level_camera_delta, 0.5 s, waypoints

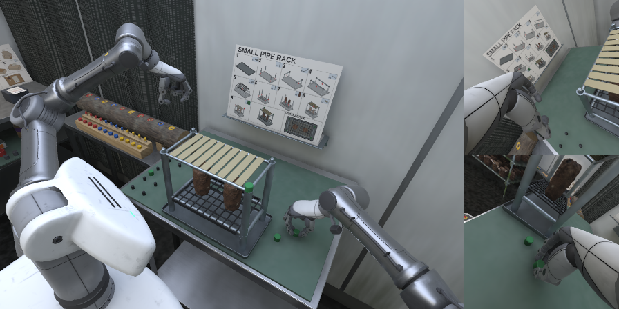R 242 714 541, 0 100 0, -85 0 53, 14, tips 16 34 134, 26 63 135, 7 65 135, -11 44 64. L -178 407 828, 0 100 0, -87 0 -49, 20, tips 16 -26 122, 17 -76 124, 7 -47 80, -11 -43 71. Base. Camera 745, 3 60 80, 100 -4 0

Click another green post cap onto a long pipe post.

R488405507500510500486t500511497i499494498m500496498r500501497 L500500500500500500501t500500500i500501500m500500500r500500500 B500500500
